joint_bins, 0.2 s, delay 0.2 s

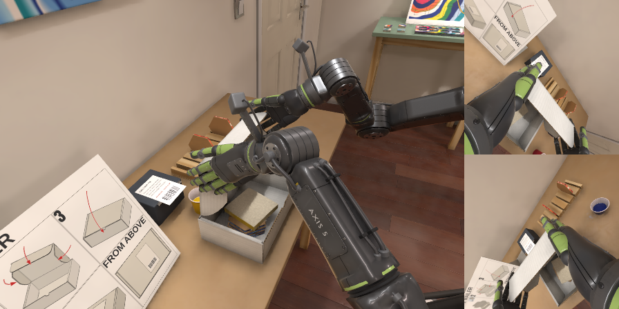R joints 60 11 -37 100 20 -91 140, 628 -25 246, 63 72 -30, 50 -67 -55, 29, tips 56 104 74, 27 143 97, 4 154 101, -18 147 95, -40 123 85. L joints 74 33 -53 88 63 -62 120, 649 68 247, 30 -90 -30, -72 -42 55, 30, tips 55 -104 74, 27 -143 97, 4 -154 101, -17 -148 94, -40 -124 84. Torso joints 388. Base. Camera 473 565 614, 26 -76 -60, -96 -29 -5

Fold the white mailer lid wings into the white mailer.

110 134 116 150 98 141 133 78 128 128 128 128 129 127 128 128 129 128 128 128 128 130 126 108 142 128 158 95 151 144 78 128 128 128 128 128 128 128 128 128 128 129 129 128 128 128 128 128 128 128
